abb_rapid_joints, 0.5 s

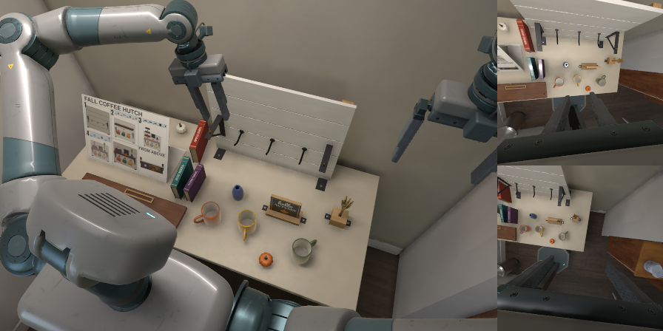R joints -8 130 32 103 -47 98 -150, 441 -412 708, 0 0 -100, 0 -100 0, 128. L joints 117 35 -97 106 -59 81 -102, 537 91 561, -5 -24 -97, 15 -96 23, 48. Torso joints 844. Base. Camera 13 -217 1200, 52 22 -83, 36 -93 -2
T_ROB_R: MoveAbsJ [-7.9,129.8,31.7,102.8,-46.5,97.7,-149.8], vmax, fine, tool0;
T_ROB_R: g_MoveTo 128.0;
T_ROB_L: MoveAbsJ [117.1,35.0,-96.7,105.6,-59.0,80.7,-102.1], vmax, fine, tool0;
T_ROB_L: g_MoveTo 48.0;
Set_torso [844.4];
Set_base [0.0,0.0,0.0];

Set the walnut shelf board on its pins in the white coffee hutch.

T_ROB_R: MoveAbsJ [-7.8,129.8,31.7,102.9,-46.6,97.6,-149.7], vmax, fine, tool0;
T_ROB_L: MoveAbsJ [97.4,47.6,-100.0,114.2,-65.9,49.5,-92.1], vmax, fine, tool0;
T_ROB_L: g_MoveTo 28.9;
